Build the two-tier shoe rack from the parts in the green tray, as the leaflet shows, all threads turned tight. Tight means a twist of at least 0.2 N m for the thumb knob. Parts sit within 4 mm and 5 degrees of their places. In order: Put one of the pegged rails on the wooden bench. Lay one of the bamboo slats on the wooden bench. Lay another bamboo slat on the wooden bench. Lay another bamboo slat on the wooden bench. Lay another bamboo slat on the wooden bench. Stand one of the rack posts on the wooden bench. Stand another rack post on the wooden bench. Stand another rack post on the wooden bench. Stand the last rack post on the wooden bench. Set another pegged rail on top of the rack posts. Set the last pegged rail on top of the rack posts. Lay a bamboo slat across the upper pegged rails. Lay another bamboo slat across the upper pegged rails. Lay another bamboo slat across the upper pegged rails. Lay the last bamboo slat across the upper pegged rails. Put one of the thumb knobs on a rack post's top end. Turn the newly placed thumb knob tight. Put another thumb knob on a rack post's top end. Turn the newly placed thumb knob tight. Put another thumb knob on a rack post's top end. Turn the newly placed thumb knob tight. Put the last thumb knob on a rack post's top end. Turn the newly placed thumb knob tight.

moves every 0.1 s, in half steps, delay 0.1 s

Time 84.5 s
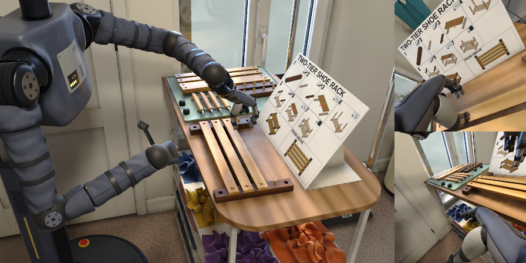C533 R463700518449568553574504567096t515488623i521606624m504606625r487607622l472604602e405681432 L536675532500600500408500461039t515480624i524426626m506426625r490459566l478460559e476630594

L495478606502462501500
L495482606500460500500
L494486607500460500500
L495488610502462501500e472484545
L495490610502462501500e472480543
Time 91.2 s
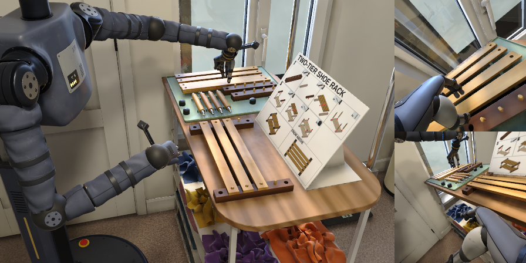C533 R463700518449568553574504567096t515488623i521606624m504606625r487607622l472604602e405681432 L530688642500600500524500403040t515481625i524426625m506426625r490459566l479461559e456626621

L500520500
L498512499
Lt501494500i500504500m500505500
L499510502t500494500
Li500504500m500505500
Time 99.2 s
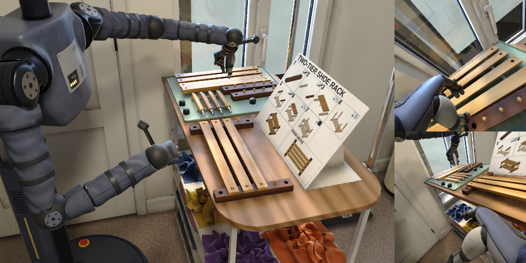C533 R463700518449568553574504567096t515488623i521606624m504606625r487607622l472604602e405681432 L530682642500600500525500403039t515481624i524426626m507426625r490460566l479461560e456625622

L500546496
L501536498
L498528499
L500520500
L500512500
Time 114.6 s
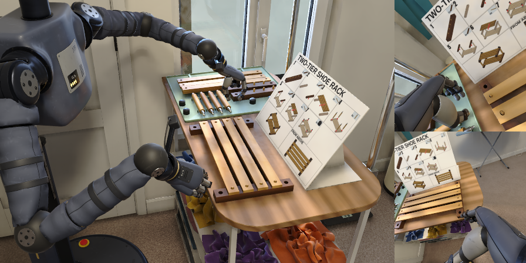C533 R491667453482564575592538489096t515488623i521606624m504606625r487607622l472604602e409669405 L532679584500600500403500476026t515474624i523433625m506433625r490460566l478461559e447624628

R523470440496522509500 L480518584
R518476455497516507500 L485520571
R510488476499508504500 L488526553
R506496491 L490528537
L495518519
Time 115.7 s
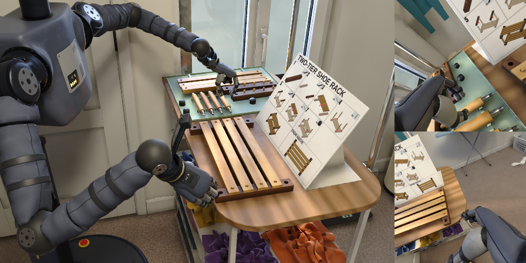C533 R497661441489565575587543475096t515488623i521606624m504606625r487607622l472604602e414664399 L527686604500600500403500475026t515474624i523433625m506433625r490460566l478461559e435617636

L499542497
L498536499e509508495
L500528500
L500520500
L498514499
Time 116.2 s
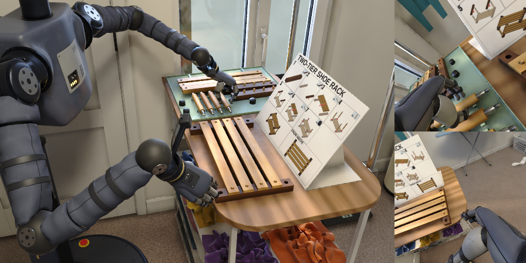C533 R496661441489565575587543475096t515488623i521606624m504606625r487607622l472604602e414664399 L527695604500600499403500475026t515474624i523433625m506433625r490460566l478461559e436620634

hold
hold
Li500504500m500504500
Li500505500m500505500
Li500505500m500505500
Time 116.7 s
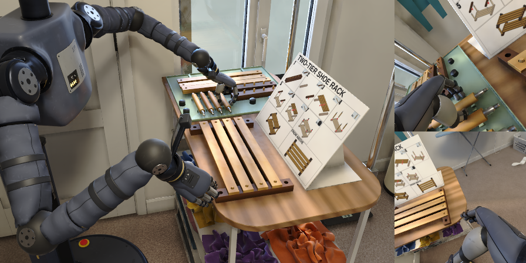C533 R496661441489565575587543475096t515488623i521606624m504606625r487607622l472604602e414664399 L527697604500600499403500476024t515473624i523434625m506433625r490460566l478461559e436620634

Li500505500m500505500
Li500505500m500505500
Li500501500m500502500
Lt501493499i500503499m500502499r500500499
Lt501485497i499506498m500505497r500500497l500500497
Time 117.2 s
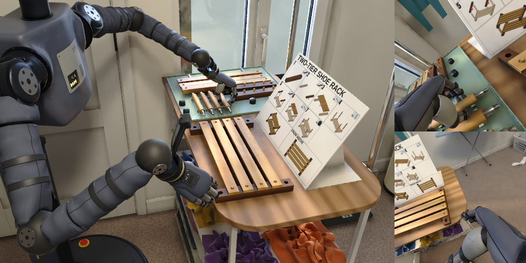C533 R496661441489565575587543475096t515488623i521606624m504606625r487607622l472604602e414664399 L528697604500600499403500476019t515474624i524440626m506440626r490460566l478461559e436620634

Lt502480494i498509496m500508495l501500497
L499496502r500500497
L500486500t502480494i498511496m499510496r500500497l501499498
L502472501r500500497l501500498
L500462500i499511497r500500497l500500498
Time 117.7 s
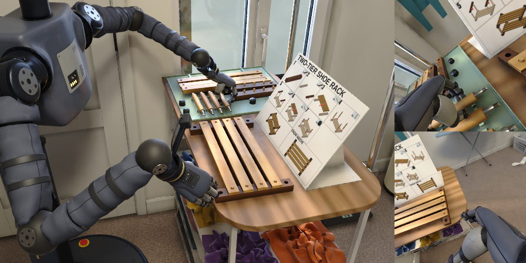C533 R497661442489565575587543475096t515488623i521606624m504606625r487607622l472604602e414664399 L527696604500600499403500475016t515471624i523440625m506440625r490460562l479460556e436620634

L500450500r500500497l500500498
L500446500
L500464500r500499498l500499498
hold
L501498498
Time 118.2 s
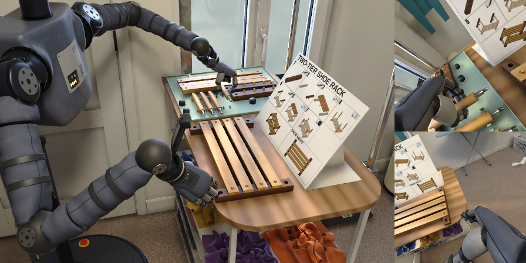C533 R496661441489565575587543475096t515488623i521606624m504606625r487607622l472604602e414664399 L527685604500600500403500475016t515472624i524440626m506440625r491460558l479460553e434616636

Lr499499499l500499499
hold
Le498508499
Lr500499499e494520498
Le491528496
Le491532494
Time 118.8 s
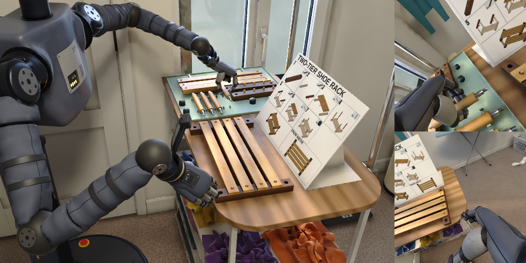C533 R496661441489565575587543475096t515488623i521606624m504606625r487607622l472604602e414664399 L527684604500600499403500475016t515472624i524440625m506440625r490458557l478458551e434618636

Le490534494
Le490536492
Le491540490
Le490546487
Le490552483
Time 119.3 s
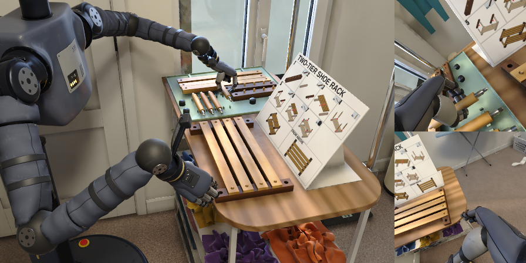C533 R496661441489565575587543475096t515488623i521606624m504606625r487607622l472604602e414664399 L527685604500600499403500475016t515472624i524440625m506440625r490458556l478458551e431627634

Le490556477
Le489560472
Le492564467
Le494566461
Le497566454
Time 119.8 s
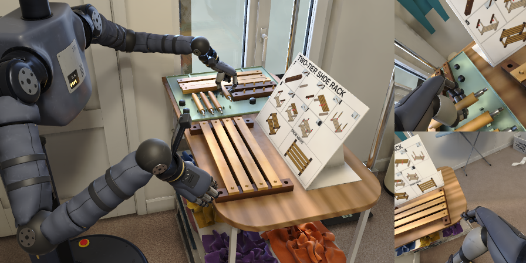C533 R496661441489565575587543475096t515488623i521606624m504606625r487607622l472604602e414664399 L527685604500600499403500475016t515472624i524440625m506440625r490458556l478458551e428642628

Le499548463
hold
hold
hold
L505484481492500499500m500509497r500499499
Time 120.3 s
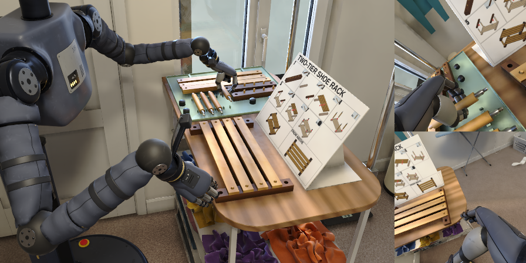C533 R496661441489565575587543475096t515488623i521606624m504606625r487607622l472604602e414664399 L527685604500600499403500475016t515472624i524440625m506440625r490458556l478458551e427652621

L512470458484502498500
L521464435476502495500
L526464418471500493500
L528466408466500493500
L529466404466502493500
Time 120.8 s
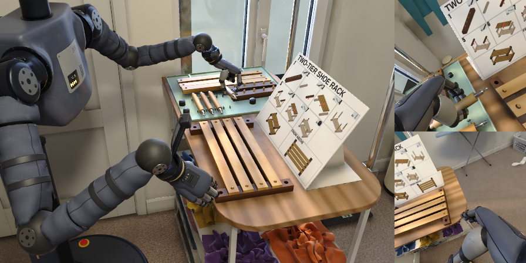C533 R496661441489565575587543475096t515488623i521606624m504606625r487607622l472604602e414664399 L531678590504598483403500476016t515472624i524440626m506440626r490457556l478458551e432655616

L530468402466502493500
L530470402466502493500
L530472402466502493500
L529474404467502491500
L529476404465500491500
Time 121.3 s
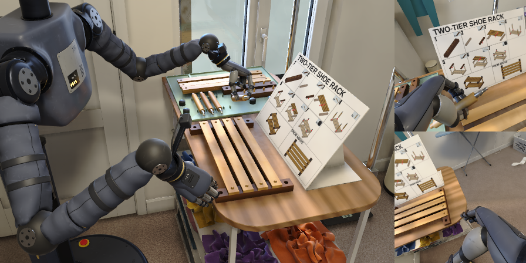C533 R497661441489565575587543475096t515488623i521606624m504606625r487607622l472604602e414664399 L540669563509588453402498478016t515472624i524440626m506440626r490457556l478458551e442661603

L530476402464500492500
L531478400464502492500
L531482400464502492500
L531486400462502492500
L531488400462500492500
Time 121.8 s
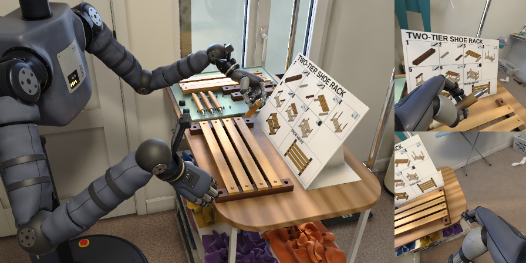C533 R497661441489565575587543475096t515488623i521606624m504606625r487607622l472604602e414664399 L548662535514567427402498480016t515472624i524440626m506440626r490457556l478458551e448667586

L531490398462500492500
L531492398462502492500e515500450
L532496397464502492500e522490476
L533498399464500492500e529482486
L531504400464500492500e533478483
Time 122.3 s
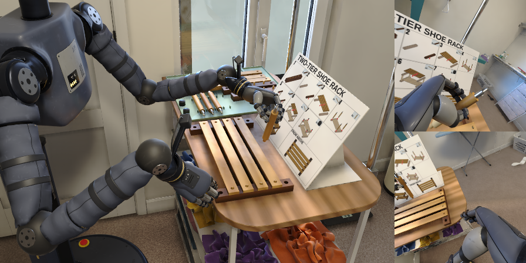C533 R496661441489565575587543475096t515488623i521606624m504606625r487607622l472604602e414664399 L557659507516537409402499483016t515472624i524440626m506440626r490457556l478458551e453668571

L529508404464500492500e538472481
L525516420469500492500
L522524438476500495500
L517532457482498497500
L510534474488498497500
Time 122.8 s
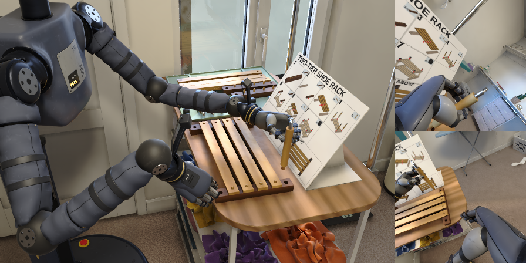C533 R497661441489565575587543475096t515488623i521606624m504606625r487607622l472604602e414664399 L564660483516508402401500484016t515472624i524440626m506440626r490457556l478458551e462662562

L501526486494500498500
L500508496
hold
hold
L499504504
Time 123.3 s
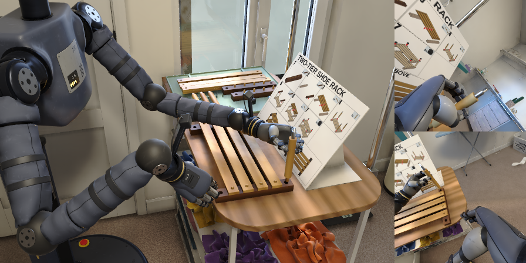C533 R497661441489565575587543475096t515488623i521606624m504606625r487607622l472604602e414664399 L566665479516502401401500484016t515472624i524440626m506440626r490457556l478458551e460663552

L499506504499500502500
L499508502
L499506502
L499510502
L500514500
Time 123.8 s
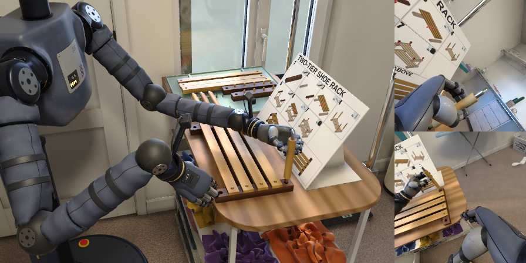C533 R497661441489565575587543475096t515488623i521606624m504606625r487607622l472604602e414664399 L566667480516502401401499484016t515472624i524440626m506440626r490457556l478458551e460663552

hold
hold
L499500502
hold
hold
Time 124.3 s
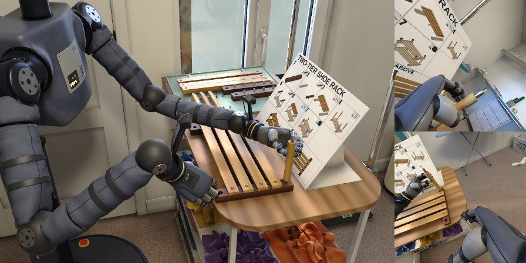C533 R497661441489565575587543475096t515488623i521606624m504606625r487607622l472604602e414664399 L566669480516502401401499484016t515472624i524440626m506440626r490457556l478458551e459663551

hold
L500508500
L500516500
L500516500
L498512499t502484496i498508498m500507497e503498503
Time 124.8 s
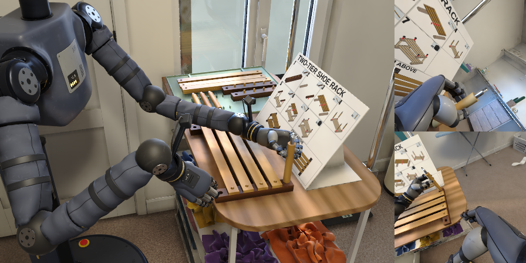C533 R496661441489565575587543475096t515488623i521606624m504606625r487607622l472604602e414664399 L566671480516502401401499484016t515472624i524440626m506440626r490457556l478458551e459663550

Lt501495499i499503499m500503499e503498508
Lt500501500i500499500m500499500
Lt500502500i500498500m500498500
Lt500503500i500497500m500497500
Lt500504500i500496500m500496500
Lt500507500i500489500m500489500r500502504l501502502
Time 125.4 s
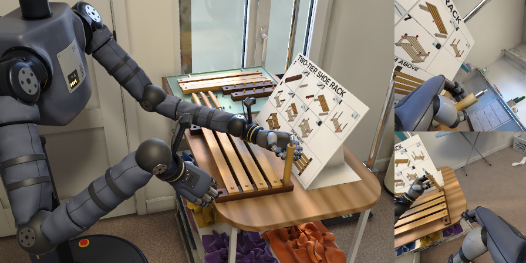C533 R496661441489565575587543475096t515488623i521606624m504606625r487607622l472604602e414664399 L565672480516502401401499484021t515474624i524438626m506438626r490457556l478458551e460663550

Lt500503500i500491500m500491500r500501503l501503503
Lm500494499r500502506l500502505
hold
Ll500500503
Lr500500502
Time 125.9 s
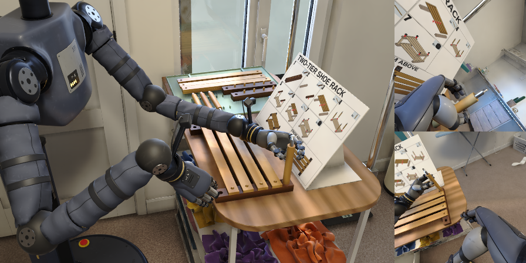C533 R496661441489565575587543475096t515488623i521606624m504606625r487607622l472604602e414664399 L565672480516502401401499484036t515479624i524428626m506427625r490460562l478461556e460663550

Lr500500502l501500502
Lr500500502
Lr500500502l500500502
L500500504t500496500i500505499m500504500r500500502
L497496525t500495500l500500501
L493492551t500499500i500501500m500499500
L487490577t501495499i500503500m500502500r500500499l501500499
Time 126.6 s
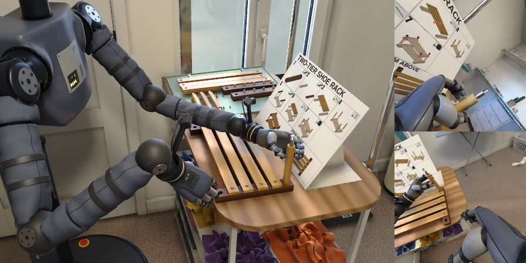C533 R497661441489565575587543475096t515488623i521606624m504606625r487607622l472604602e414664399 L565672482516502401401499484030t515476624i524432625m506430625r490460566l478461560e459664552

L485490593t500499500i500501500r499500500l501500500
L484500601502500501500t501494499i500503499m500504499r500500499l500500499
L483508603504500501500t500501500i500499500m500501500r500500501l500500501
L480514604504500500500
L480514604506500500500
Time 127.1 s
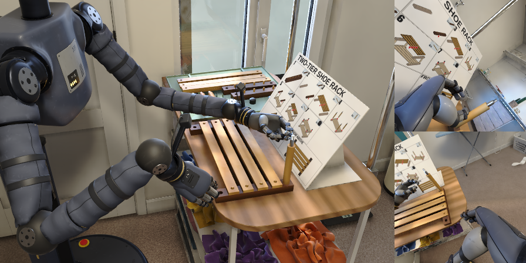C533 R496661441489565575587543475096t515488623i521606624m504606625r487607622l472604602e414664399 L562671506517504402401499483023t516471624i524434625m506433625r490460565l479461559e453668571

L479514603508500501500e473498573
L476512604512500503500
L470510602516502504500
L469504602517500505500
L464496597524500505500
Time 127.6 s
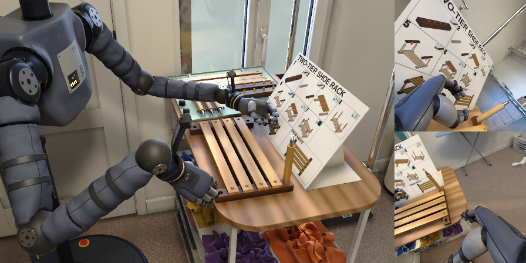C533 R497661442489565575587543475096t515488623i521606624m504606625r487607622l472604602e414664399 L555675534517514402401499483026t515474624i524432625m506432625r490460566l479461560e445667591

L459486593528500505500
L457480588532500506500
L456476579536500508500
L457474567536500508500
L458472559536500508500
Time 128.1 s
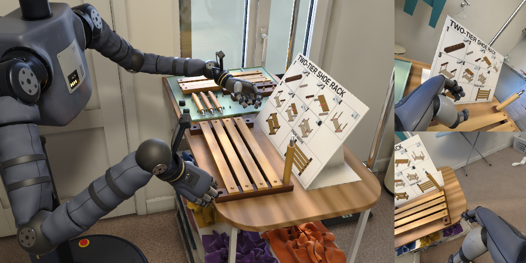C533 R496661442489565575587543475096t515488623i521606624m504606625r487607622l472604602e414664399 L544673559516541410402498481027t515474624i524432625m506432625r490460566l479461560e435654617

L461474551538500508500
L461474549538498508500
L463480545536498508500
L466482543536500508500
L469486541536500508500
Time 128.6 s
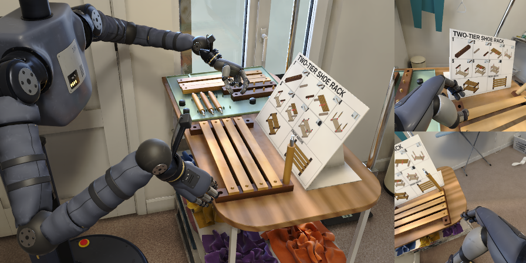C533 R496661441489565575587543475096t515488623i521606624m504606625r487607622l472604602e414664399 L533667574514569429402498479027t515474624i524432625m506432625r490460566l479461560e428632633

L469490541536500508500
L469498541538500508500
L471506540538500508500
L475514542536498508500
L478522545536498508500
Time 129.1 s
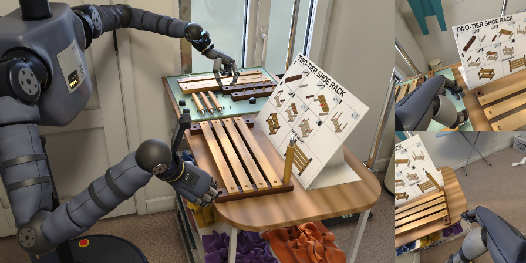C533 R496661441489565575587543475096t515488623i521606624m504606625r487607622l472604602e414664399 L525666586508590457403498478027t515474624i524432625m506432625r490460566l479461560e425617638

L480532546538500508500
L482542545536500508500
L486552542534498507500
L487560538529498507500
L492556525522500504500
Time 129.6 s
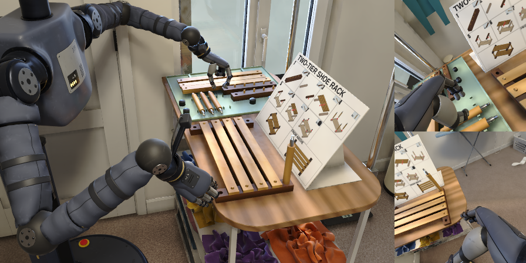C533 R496661441489565575587543475096t515488623i521606624m504606625r487607622l472604602e414664399 L519677600502599488403499476027t515474624i524432625m506432625r490460566l479461560e424617639

L496548516514500503500
L498528506508500501500
L497510501
hold
hold
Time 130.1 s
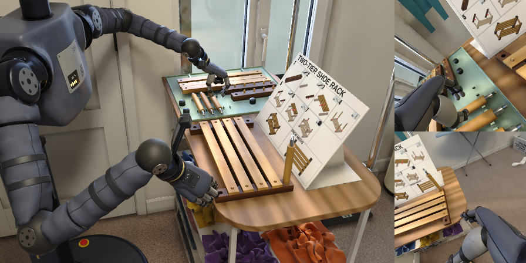C533 R497661441489565575587543475096t515488623i521606624m504606625r487607622l472604602e414664399 L518687604500600501403500476027t515474624i524432625m506432625r490460566l479461560e425622637

L499516497t500501500
L499534497498500499500t500496500i500502500m500502500r500500499l500500499
L499540497t500501500i500499500m500499500
L500536500t500496500i500502500m500502500
L500530500t500501500i500499500m500499500
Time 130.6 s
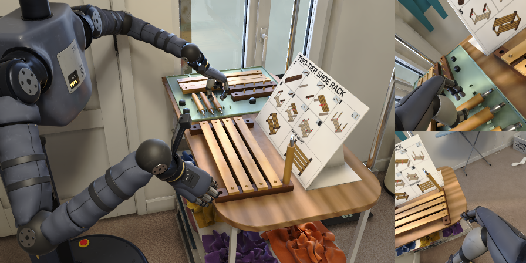C533 R497661441489565575587543475096t515488623i521606624m504606625r487607622l472604602e414664399 L518692604500600500403500476024t515472624i524433625m506433625r490460566l479461559e425625636

L500522500r500500501
L500512500i500499500m500499500
Lt500501500
Lt500501501
Lt500502501i500504500m500504500
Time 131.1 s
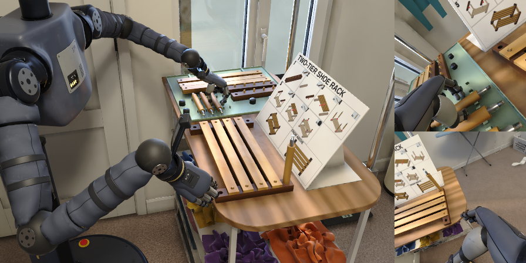C533 R496661441489565575587543475096t515488623i521606624m504606625r487607622l472604602e414664399 L518697604500600500403500476025t515473624i524432625m506432625r490460566l478461559e425628635

Lm500505500
Li500504500m500505500
Li500504500m500505500
Li500504500m500505500
Li500505500m500505500
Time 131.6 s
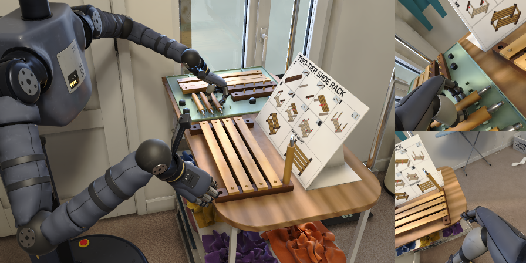C533 R496661441489565575587543475096t515488623i521606624m504606625r487607622l472604602e414664399 L518697604500600500403500476020t515473624i524437625m506438625r490460566l478461559e425628635

Li500505500m499500500
Lt500495499i500501499m500502499
Lt501487497i499503498m500505497r500500498l500499499
Lt502480494i498507497m500509496r500500497l501500497
L498500499t502479494i498509497m499510496r500500497l501499497
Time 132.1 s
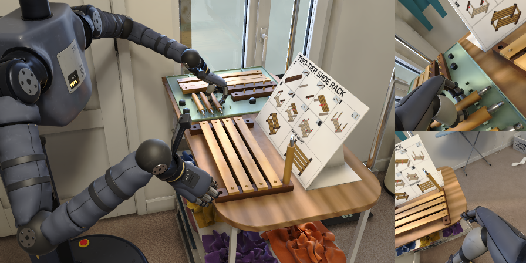C533 R496661441489565575587543475096t515488623i521606624m504606625r487607622l472604602e414664399 L518697604500600500403500476018t515473624i524440625m507440625r490460566l478461559e425628635

L500494500i498510497r500500497
L500486500r500500497l501499498
L500472500m499511495r500500497l500500498
L500462500r500500497l500500498
L500450500
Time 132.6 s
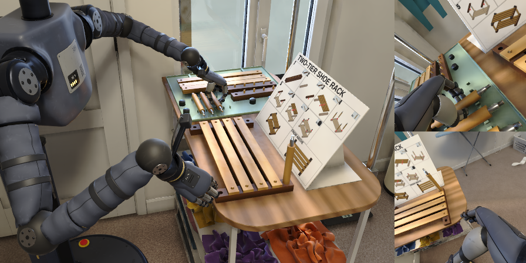C533 R497661442489565575587543475096t515488623i521606624m504606625r487607622l472604602e414664399 L518694604500600500403500476016t515471624i523440625m506440625r490460561l479460555e425627636

L500446500t501481494r500499497l500499498
L500464500
L501486498
Lr500499499l500499498
hold
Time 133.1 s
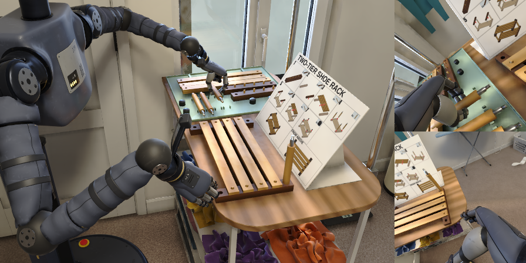C533 R496661441489565575587543475096t515488623i521606624m504606625r487607622l472604602e414664399 L518684604500600500403500476016t515472624i523440625m505440625r490459557l478459552e425621638

L499500497498502499500
L499488480491502501500r499499499
L498476461485504500500
L500470435477506499500e507498498
L498470418470508499500e510506495
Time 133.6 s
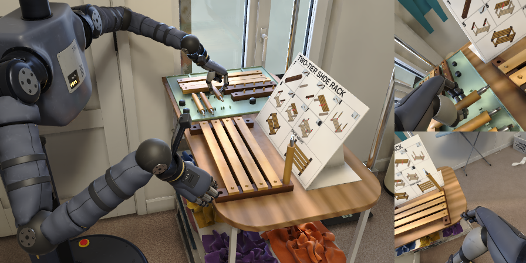C533 R496661442489565575587543475096t515488623i521606624m504606625r487607622l472604602e414664399 L518682599500600494403499477016t515472624i523440625m505440625r490458556l478458551e425621638

L500470408468510500500e512520492
L498474402468510500500e513530488
L498474402468508500500
L498476402468508500500
L500476403466508499500
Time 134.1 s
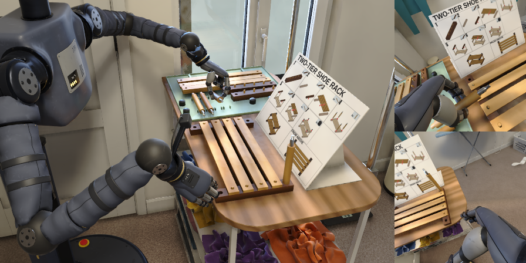C533 R497661441489565575587543475096t515488623i521606624m504606625r487607622l472604602e414664399 L517674574499594466401494487016t515472624i523440625m505440625r490458556l478458551e428626635

L498476400466510499500
L498476400466510499500
L498478400466510499500
L498480402465508501500t500481494r500499500
L498482402465508501500
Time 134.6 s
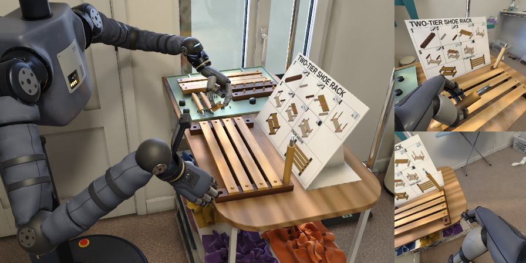C533 R496661441489565575587543475096t515488623i521606624m504606625r487607622l472604602e414664399 L517668546495579439400491498016t515472624i523440625m505440625r490458556l478458551e434639627

L498484400464510499500
L499484399464510499500
L499486399463510501500
L501490399465508501500
L501494399466508499500
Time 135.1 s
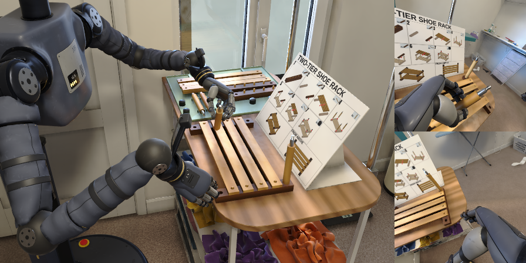C533 R496661441489565575587543475096t515488623i521606624m504606625r487607622l472604602e414664399 L516662518487555417401492510016t514472624i523440625m505440625r490457556l478458551e440654613

L500496397464508499500
L500498397464508499500
L502502397466510499500
L503506400466508499500
L501512404468508500500
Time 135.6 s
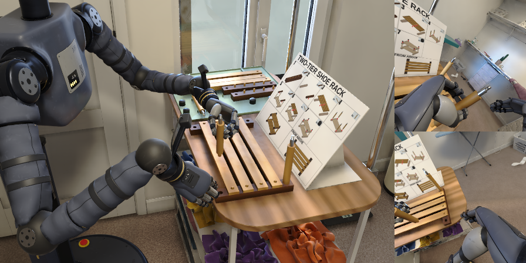C533 R496661441489565575587543475096t515488623i521606624m504606625r487607622l472604602e414664399 L516660490480525405402497520016t514472624i523440625m505440625r490457556l478458551e444666593

L501522416471506502500
L500526434476506501500
L500532457483504500500
L500532474490502498500
L500522489
